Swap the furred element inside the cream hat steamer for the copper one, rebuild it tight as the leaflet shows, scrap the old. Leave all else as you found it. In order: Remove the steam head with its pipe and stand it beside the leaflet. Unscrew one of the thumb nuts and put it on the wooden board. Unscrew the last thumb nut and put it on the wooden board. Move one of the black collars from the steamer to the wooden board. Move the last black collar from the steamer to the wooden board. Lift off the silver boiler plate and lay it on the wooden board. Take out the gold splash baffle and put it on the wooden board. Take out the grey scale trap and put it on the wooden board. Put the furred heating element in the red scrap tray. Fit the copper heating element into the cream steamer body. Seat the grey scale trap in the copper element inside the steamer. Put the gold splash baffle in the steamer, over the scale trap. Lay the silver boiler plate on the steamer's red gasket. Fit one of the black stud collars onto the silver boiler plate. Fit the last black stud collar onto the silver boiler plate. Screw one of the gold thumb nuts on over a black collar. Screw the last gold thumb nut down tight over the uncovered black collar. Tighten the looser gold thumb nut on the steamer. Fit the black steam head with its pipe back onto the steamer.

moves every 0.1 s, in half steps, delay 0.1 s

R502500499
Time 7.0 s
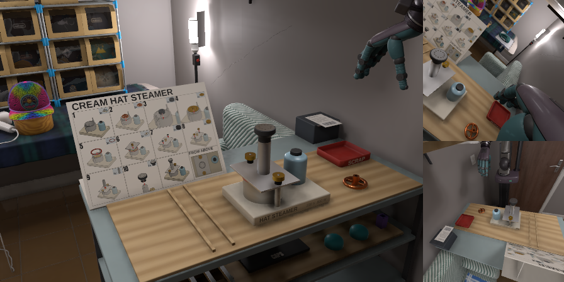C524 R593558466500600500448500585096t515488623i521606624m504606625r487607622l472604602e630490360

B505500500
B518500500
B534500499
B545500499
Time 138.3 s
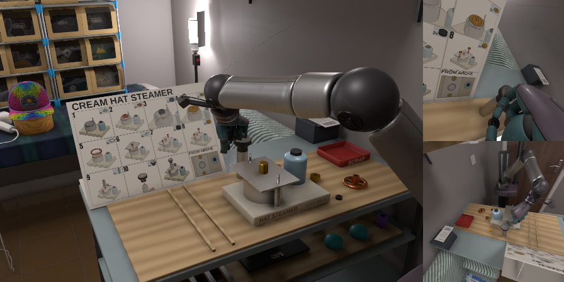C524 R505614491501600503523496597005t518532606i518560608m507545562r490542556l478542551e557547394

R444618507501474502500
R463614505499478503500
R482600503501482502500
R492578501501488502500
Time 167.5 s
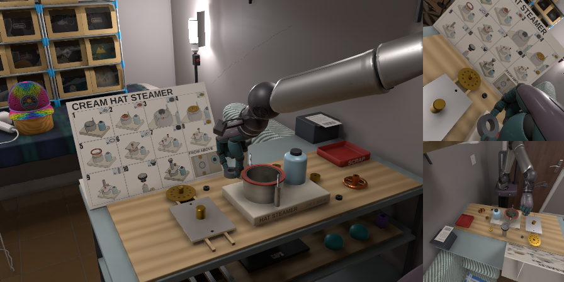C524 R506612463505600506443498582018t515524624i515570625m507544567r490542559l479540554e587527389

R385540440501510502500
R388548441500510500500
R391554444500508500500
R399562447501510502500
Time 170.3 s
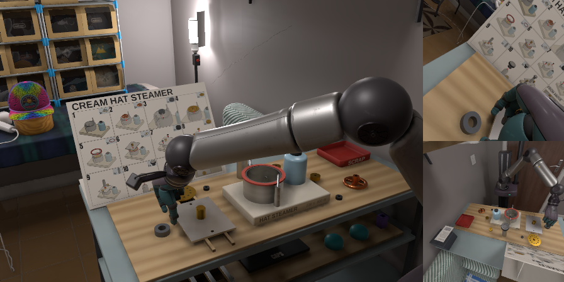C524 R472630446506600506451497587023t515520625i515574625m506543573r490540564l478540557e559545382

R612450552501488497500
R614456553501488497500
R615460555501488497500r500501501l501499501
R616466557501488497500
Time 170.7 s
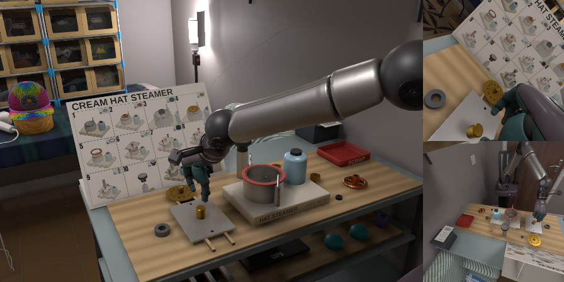C524 R491621455507600507444498583023t515520625i515573625m506543574r490540565l478540559e573534386

R618470556501488497500
R618474556501488497500
R618480556501488497500
R612492552503486497500
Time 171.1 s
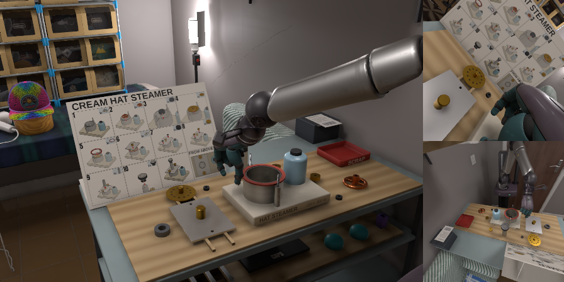C524 R510616465507599508438498578023t515520625i515573625m506543574r490540566l479539560e589527390

R598508545503484497500
R576524535503484497500
R546538522501488497500
R523538508
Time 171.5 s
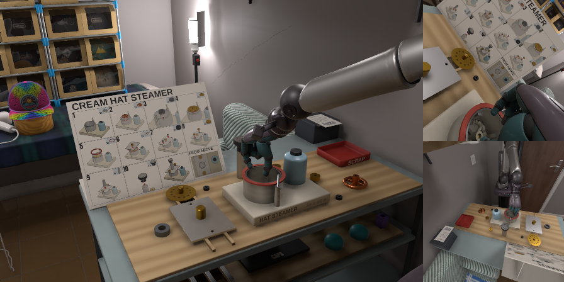C524 R527616473509599511431498573023t515520625i515573625m506543574r490540566l479539560e599524393

R509528501500498500500
hold
hold
hold
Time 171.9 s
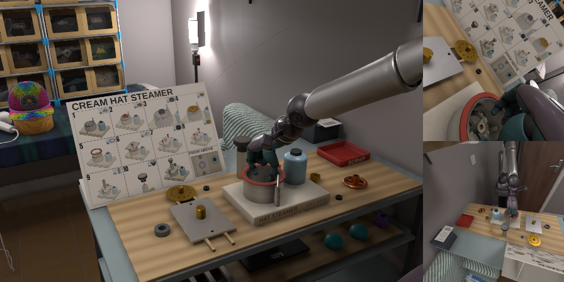C524 R530622474509599511429499571023t515520625i515573625m506543574r490540566l479539560e598525395

R502508499t500504500i500496500
R502520499t500505500i500495500
R502530499t500505500i500495500
R503532501t500505500i500495500
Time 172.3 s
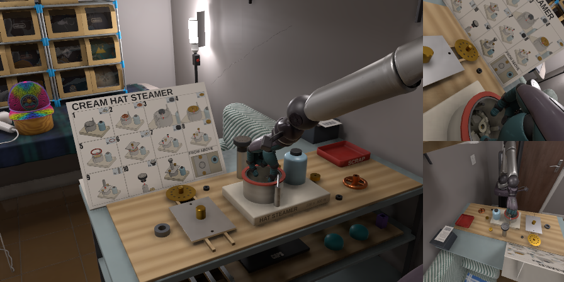C524 R530623474509599511429498571019t515523625i515571626m506543574r490540566l479539560e597525395

R503530501t500504499i500495499r500500499l500500499
R504526498t500502500i500497500r499500500l499500500
R504516498t500503499i500496499r500500499l500500499
Rt500498500i500501500r499500500l500500501
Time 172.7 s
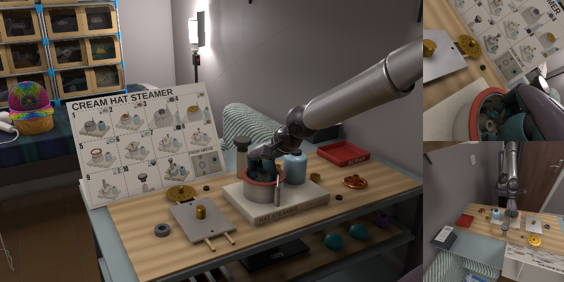C524 R530629474509599511429498571012t515528624i515566625m506543574r490540566l479539559e594526397

Rt499500500i499500500
Rt500499501
R502498499
Rr501500500
hold
Rt500506500i501495500
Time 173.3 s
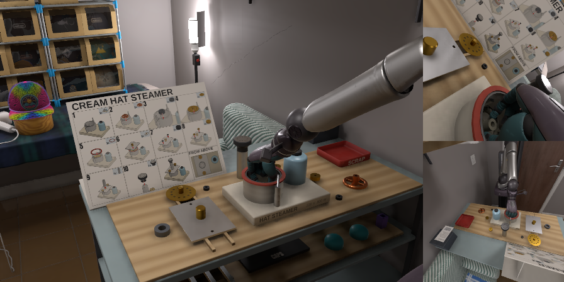C524 R530630474509599511429498571012t515528625i515566625m506543574r490540566l479539560e594526397

Rl500500499
Rt500506500i501495500
Ri500495500
Rt500503499i500498500
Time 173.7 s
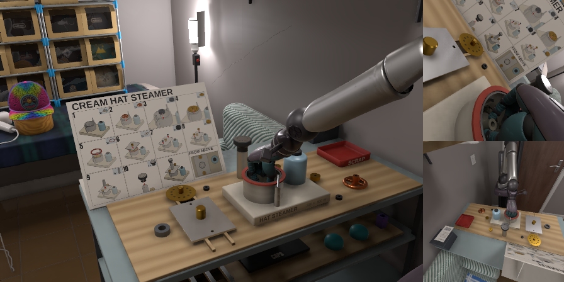C524 R530630474509599511429498571006t515532625i516562626m506543574r490540566l478539559e594526397

Rt500507498i500495498m500500499r500500499
Rt501511496i502491496m500500497r500500497l501500497
Rt501512496i502490496
Rt501512496i502490497m500500497r500500497
R502494499i501490497m500500497r500500497l501501497
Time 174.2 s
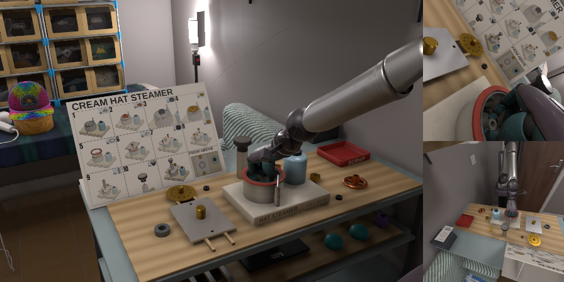C524 R530630474509599511429498571004t515533624i516560625m506543571r491540564l479539557e594526397

R502490499m500500497
R502486499t501511497m500500497r499500497
R502486499m500500497r499500497l500500498
R502484499
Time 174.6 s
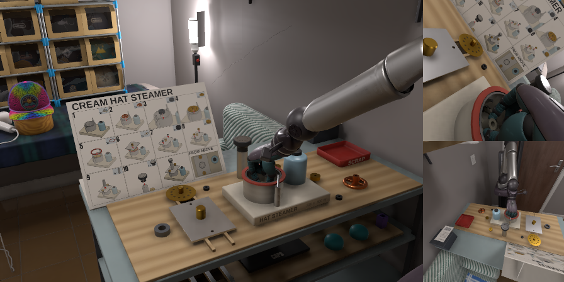C524 R530629474509599511429498571004t515534624i516560625m506544568r491540560l479540554e594526397

R502484499m500500497r500501497l500500498
R502482499
R503484501
R503484501m500501498r500501499l500501499
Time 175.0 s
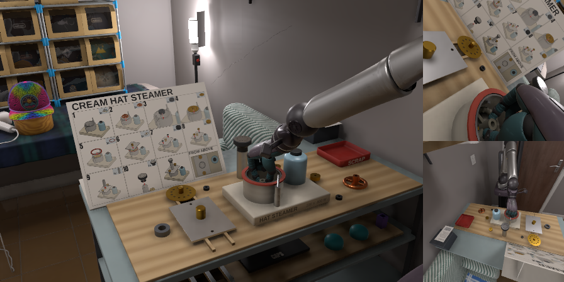C524 R530627474509599511429498571004t515533624i516560625m506544565r490541557l479540552e595525396

R504484500
R504482498
R502480499r499502499l500501499
R502472499
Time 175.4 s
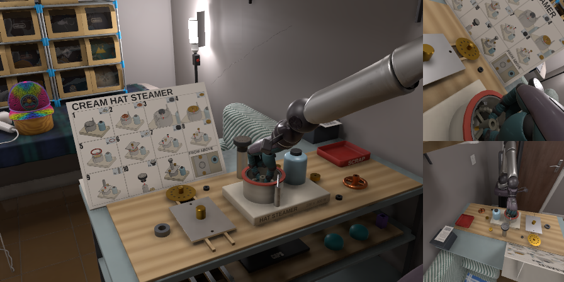C524 R530624474509599511429498571004t515534624i516560625m506545563r490542556l478541551e597525396

R502464499
R504458498
R504454498
R504452500
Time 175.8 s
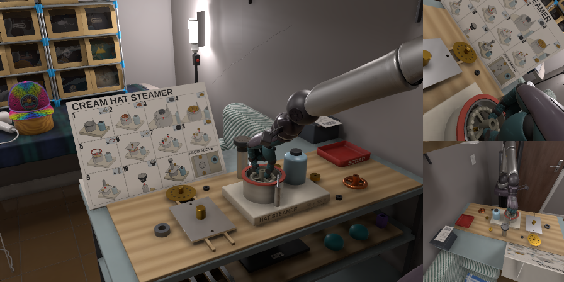C524 R530619474509599511429498571004t515534624i516560625m506545563r489543556l478542550e599524394

R505448502
R515440511500504500500
R531432526500508500500
R555434548500512500500
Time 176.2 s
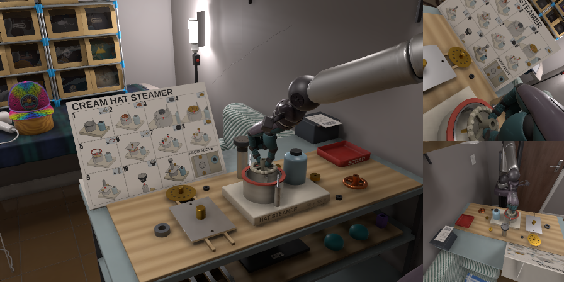C524 R530611475509599511430498571004t515534624i516560625m506545563r489543556l478542550e603523393

R577444569500514500500
R594460582500512500500
R601474587500512500500
R602488591500510500500
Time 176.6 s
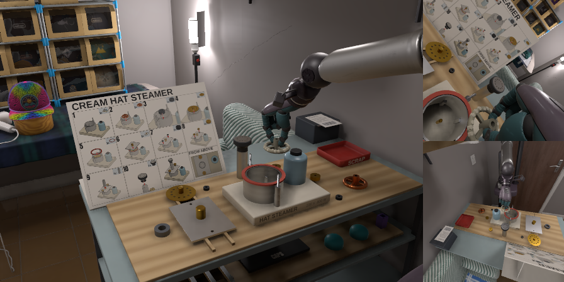C524 R542601485510599510435498576004t515534624i516560625m506545563r489543556l478542550e607523393

R603498593500510500500
R603506593500510500500
R604512590502508499500e480508544
R603518588502508499500e478510551
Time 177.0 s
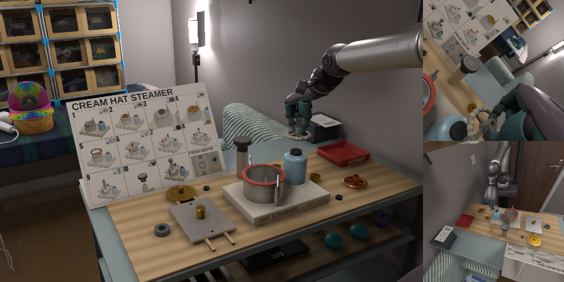C524 R559600500510599509440499580004t515534624i516560625m506545563r489543556l478542550e606523397

R601522589503508501500
R601528589501510502500
R601534587500510500500
R598540586500508500500
